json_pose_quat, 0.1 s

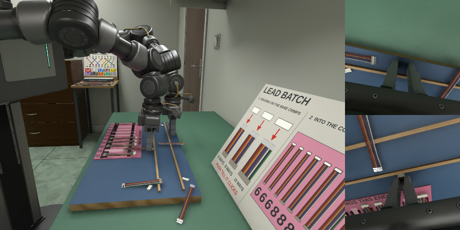R 561 -13 35, -9 -3 -100, 31 -95 1, 9. L 614 154 32, 1 0 -100, 30 -95 0, 20. Camera 750 -638 339, -16 95 -28, 98 18 2
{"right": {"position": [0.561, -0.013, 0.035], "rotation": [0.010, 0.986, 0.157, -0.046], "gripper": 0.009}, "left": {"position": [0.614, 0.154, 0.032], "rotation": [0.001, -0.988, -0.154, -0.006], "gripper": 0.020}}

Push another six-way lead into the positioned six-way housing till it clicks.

{"right": {"position": [0.565, -0.012, 0.035], "rotation": [0.005, 0.987, 0.157, -0.038], "gripper": 0.024}, "left": {"position": [0.614, 0.154, 0.033], "rotation": [-0.001, -0.988, -0.154, -0.002]}}
